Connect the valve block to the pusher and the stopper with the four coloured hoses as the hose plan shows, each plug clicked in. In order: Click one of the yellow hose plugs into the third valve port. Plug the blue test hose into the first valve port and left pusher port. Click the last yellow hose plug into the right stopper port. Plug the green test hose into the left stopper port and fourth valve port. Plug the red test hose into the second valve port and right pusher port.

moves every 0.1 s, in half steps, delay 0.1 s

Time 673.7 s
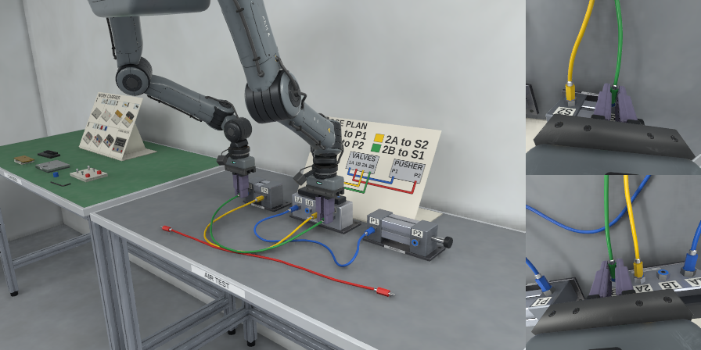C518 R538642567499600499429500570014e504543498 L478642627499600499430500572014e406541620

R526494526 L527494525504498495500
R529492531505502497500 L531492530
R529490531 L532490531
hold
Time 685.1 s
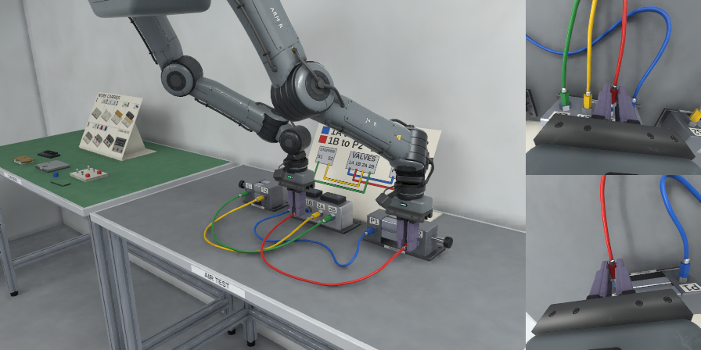C518 R580641518499600499429500571014e518539480 L520641579500600500430500572014e444541597

R509504509 L510504507
R510500507 L511500509
R510498510 L509500509
R511496512 L511498512
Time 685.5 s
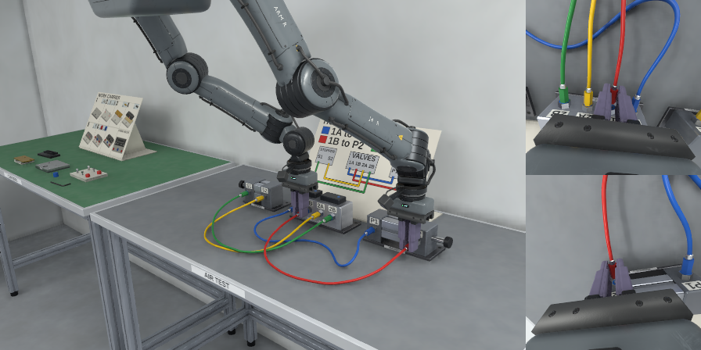C518 R582642520499600499429500570014e520538483 L522642581499600500430500572014e448539597

R515496514 L515494514
R515496514 L514494512
hold
hold
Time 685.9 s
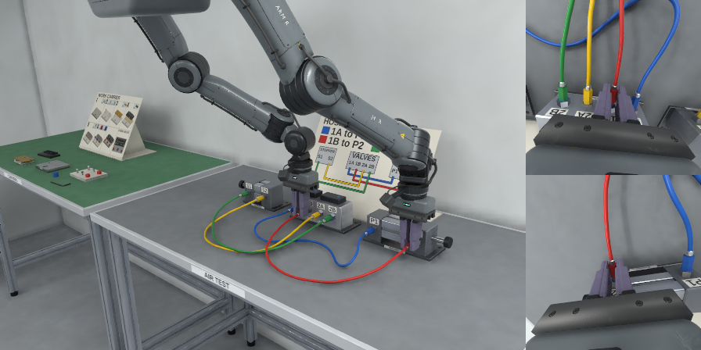C518 R583642521499600499429500570014e522537486 L522642582499600499431500572014e450539597

hold
R514496512 L514494512
R520496518502500496500 L520494518502498496500
R525494524504500495500 L525492524
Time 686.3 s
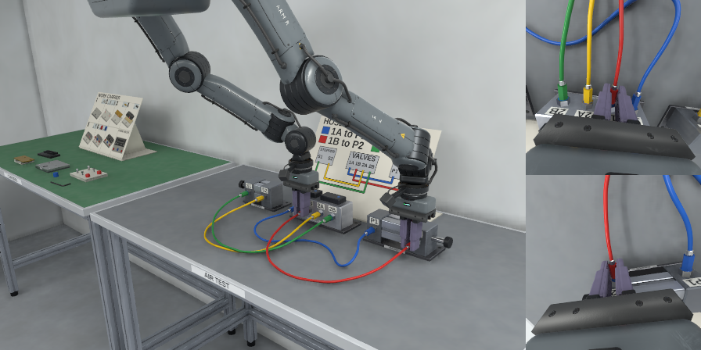C518 R583642521498600499429500570014e523537486 L523642582499600499431500572014e450538597

R530492528 L530490528504500495500
R531492530 L531490530
hold
R516494516 L516492516
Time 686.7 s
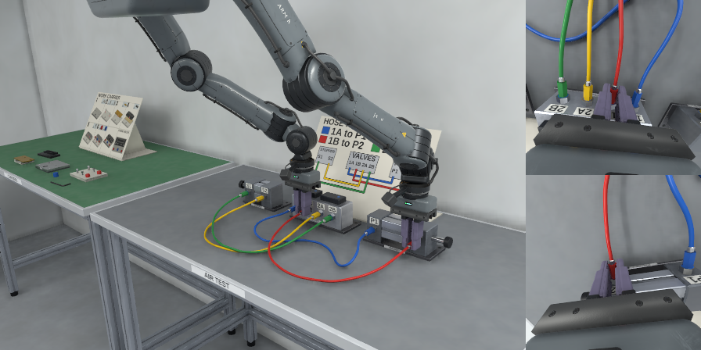C518 R584642522498600498429500570014e524536488 L524642583499600499431500572014e452537597

R507496507505500497500 L507496507503498498500
R501498502503500498500 L501498502
R498500497 L498498497
R496500498 L495498496
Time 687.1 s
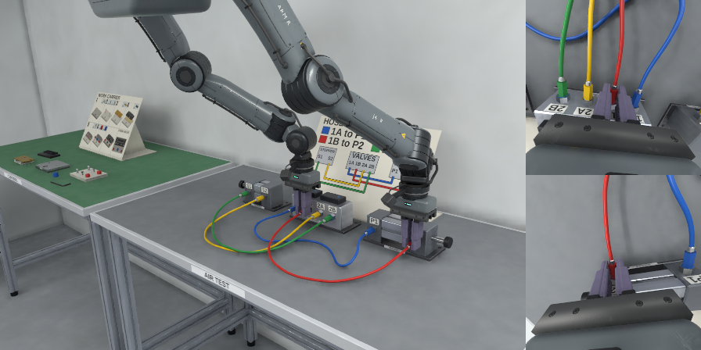C518 R584643522499600499429500570014e523537486 L524642583500600500430500572014e451538597

L495498496500500500500
hold
hold
R499500498500500500518 L499498498500500500518
R500500500 L500498500
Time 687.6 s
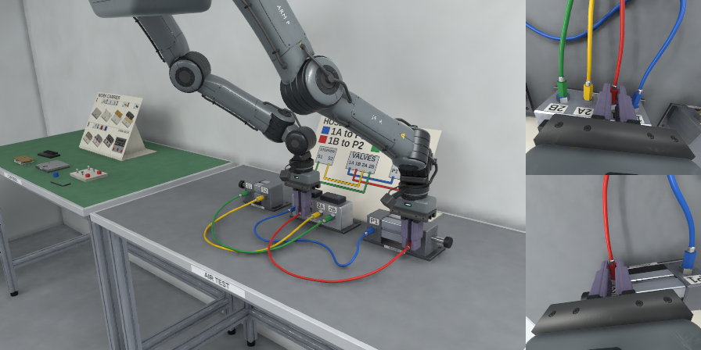C518 R584643522500600500429500570014e522537486 L524642583500600500430500572014e450538597

hold
R500500500
hold
R500496500 L500498500
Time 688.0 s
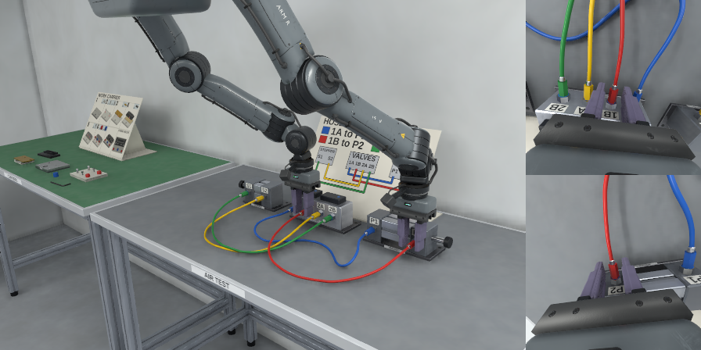C518 R584643522500600500429500570032e522537486 L524642583500600500430500572032e450538597

R499478498 L499480498
R498458497500500500540 L496458498500500500540
R496440488498500501540 L486440498500500500540
R492430479498500501540 L478430493500500500540e447518505
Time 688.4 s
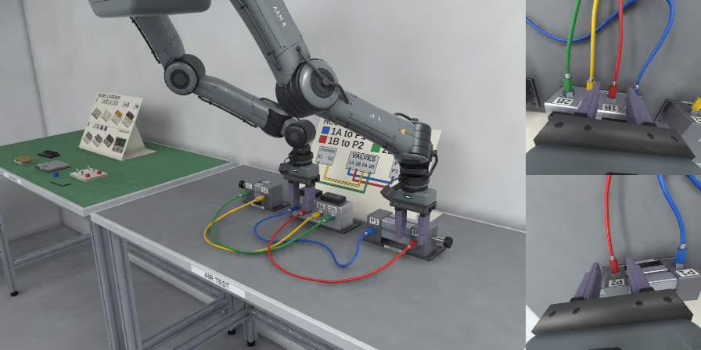C518 R584636522500600500429500570053e520538483 L523636582500600500430500572053e446540598

R488428466500500500534 L465430488501500502534
R486434456 L456434487
R485448452 L452448485
R486460456 L455460488
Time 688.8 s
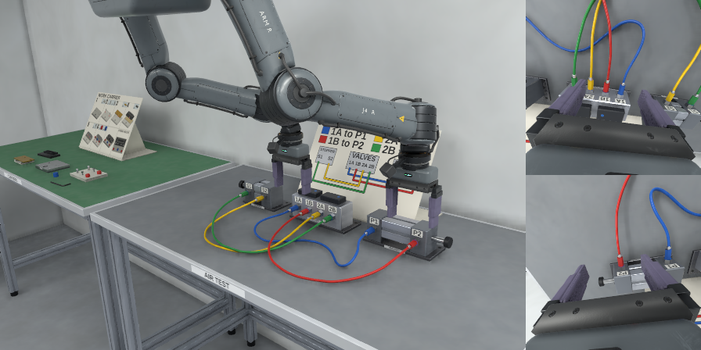C518 R581621514500600500429501571094e512541477 L515621580500600500430500572094e433544597

R487472465 L466472490
R490482475 L474482491
R497490485 L485492496
R498496494 L494496499
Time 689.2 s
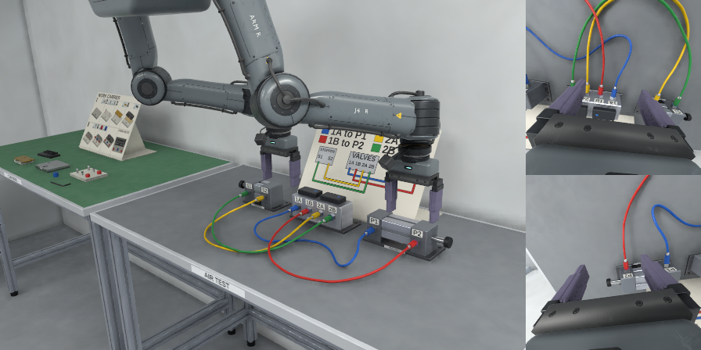C518 R579615507500600500429500571094e506542477 L508615578500600500430500572094e423546594

hold
L499500498
hold
hold
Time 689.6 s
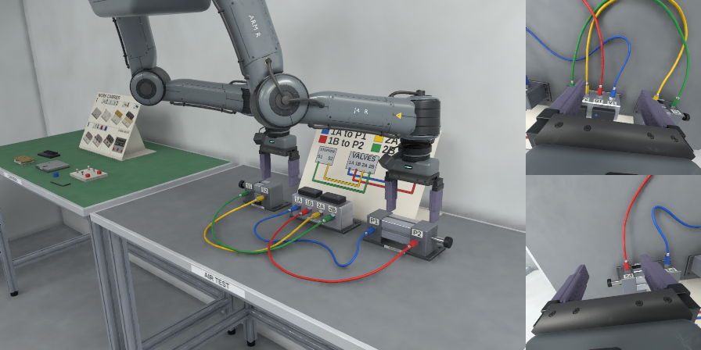C518 R579615506500600500429500570094e506542477 L508615577500600500430499572094e422546594

hold
hold
hold
hold
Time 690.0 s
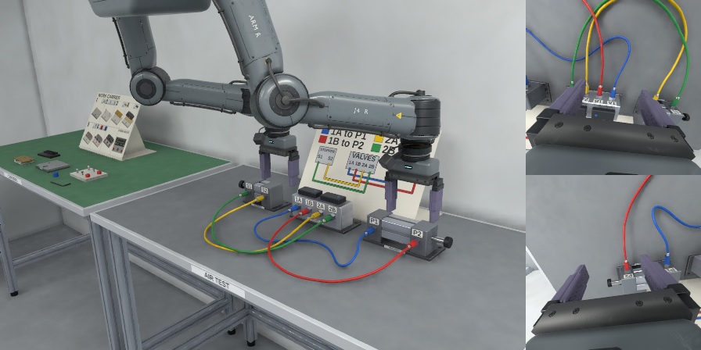C518 R579615506500600500429500570094e506542477 L508615577500600500430499572094e422546594

hold
hold
hold
hold
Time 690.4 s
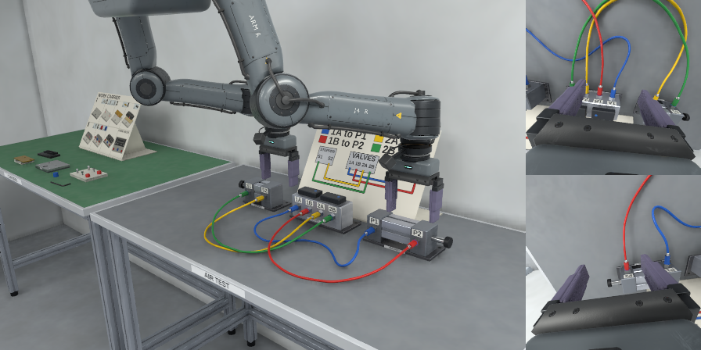C518 R579615506500600500429500570094e506542477 L508615577500600500430499572094e422546594

done
